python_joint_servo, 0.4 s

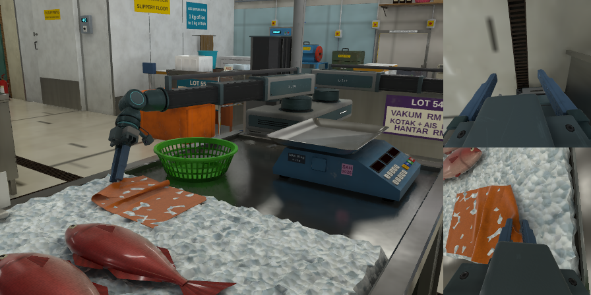R joints 101 204 197 32 -59 -11, -25 -1098 815, 35 -59 -73, -90 2 -44, 18. L joints 0 153 189 0 -90 0, 793 169 751, 0 0 -100, 0 -100 0, 80. Torso joints 500. Camera 776 -1746 1168, -56 79 -26, 81 58 1
right.servo_j([1.769, 0.204, 0.197, 0.563, -1.031, -0.189])
right.gripper.move(0.018)
left.servo_j([0.000, 0.153, 0.189, -0.001, -1.572, 0.000])
left.gripper.move(0.080)
torso.move(0.500)

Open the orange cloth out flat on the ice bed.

right.servo_j([1.760, 0.187, 0.180, 0.534, -0.885, -0.231])
